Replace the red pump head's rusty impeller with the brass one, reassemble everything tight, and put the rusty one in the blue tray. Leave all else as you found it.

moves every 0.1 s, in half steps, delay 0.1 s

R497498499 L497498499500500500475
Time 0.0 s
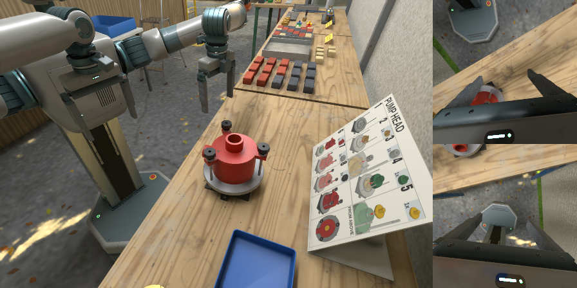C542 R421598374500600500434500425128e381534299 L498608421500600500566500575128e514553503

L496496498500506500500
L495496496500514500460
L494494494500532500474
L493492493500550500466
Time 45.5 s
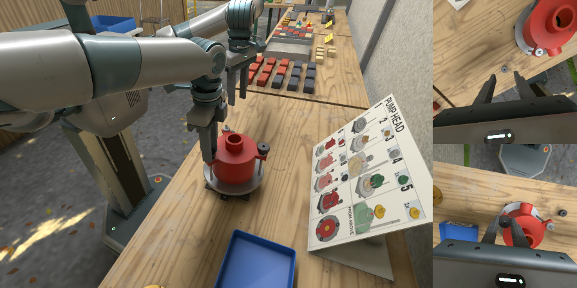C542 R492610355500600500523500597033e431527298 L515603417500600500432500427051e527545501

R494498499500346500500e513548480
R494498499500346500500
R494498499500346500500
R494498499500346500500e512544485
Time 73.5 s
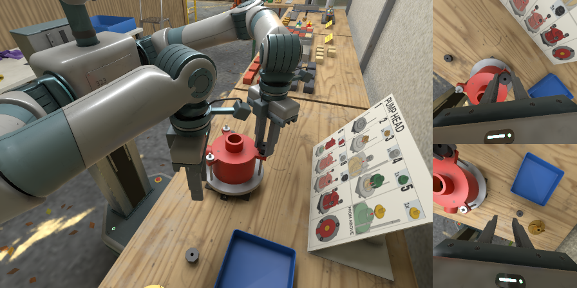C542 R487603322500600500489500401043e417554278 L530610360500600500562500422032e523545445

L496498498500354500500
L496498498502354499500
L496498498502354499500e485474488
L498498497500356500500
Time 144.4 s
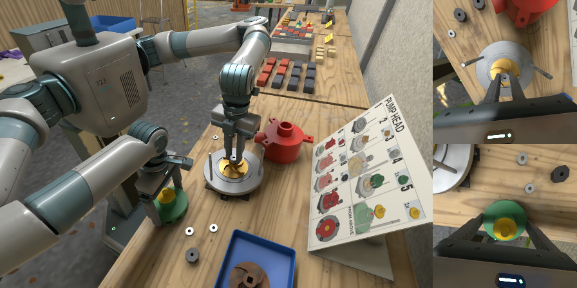C542 R459647339500600500464500407116e409577271 L510627367500600500580500440024e529557450

L497502502500648500500
L497502502500648500500
L497502502500648500500e502520496
L497502502500646500500
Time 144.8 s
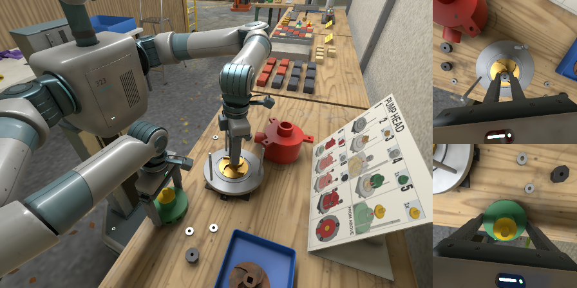C542 R459647339500600500464500407116e409577271 L510627367500600500507500400024e529561450

L497502502500646500500
L497502502500646500500
L497502502500642500500e501518494
L497502502500604500500
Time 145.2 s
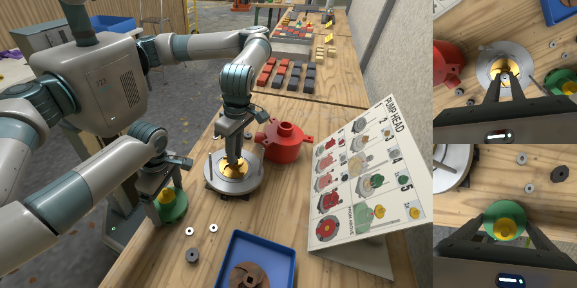C542 R459647339500600500464501407116e409577271 L510627367500600500430500428024e530564450

L497502502500554500513
L498502504500488500500
L498500504500434500500
L499498503500394500500
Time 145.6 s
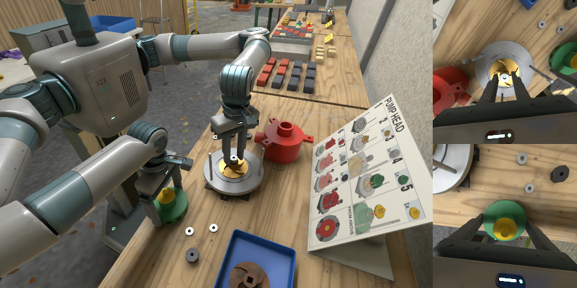C542 R459647339500600500464500407116e409577271 L510628367500600500414500448037e530565450

L499498503500372500500e497484499
L499498503500360500500
L499496503500356500500
L499496503500354500500
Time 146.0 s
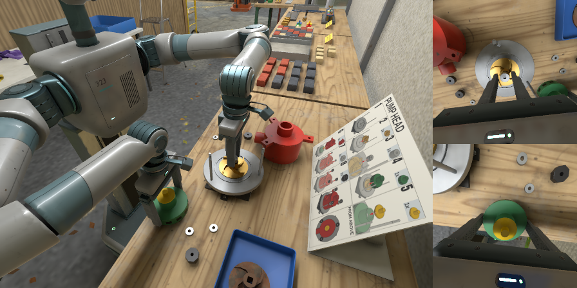C542 R459647339500600500464500407116e409577271 L510628367500600500471500404037e530563450

L499498503500356500500e496482498
L499498503500356500500
L498498501500356500500
L499498503500354500500e496482498
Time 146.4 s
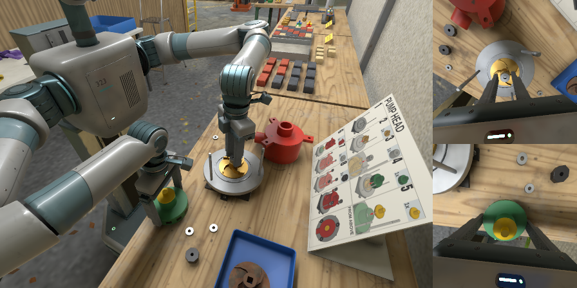C542 R459647339500600500464501407116e409577271 L510628367500600500553500415037e529560450

L499498503500354500500
L499498503500354500500
L498498504500356500500e494476499
L499496503500356500500
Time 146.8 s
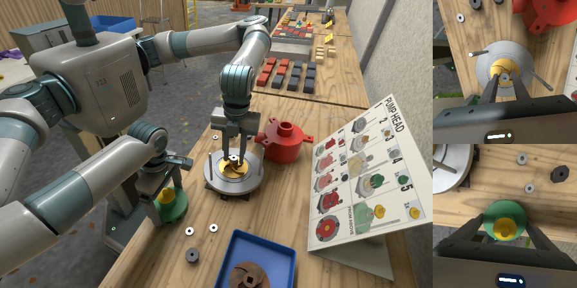C542 R459647339500600500464500407116e409577271 L510628367500600500599500484037e529556450

L499496503500356500500
L499496503500354500500
L499498503500354500500e492476495
L499498503500356500500
